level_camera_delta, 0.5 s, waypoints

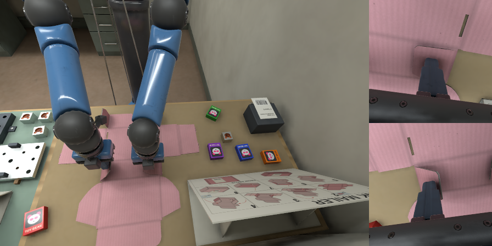R -215 564 205, -1 100 0, 99 1 13, 0. L -71 602 221, 0 100 0, 99 0 12, 0. Base. Camera 623, 7 83 56, 100 -8 0

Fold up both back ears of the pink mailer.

R511538500500500500501 L501503500500500500501 B500500500
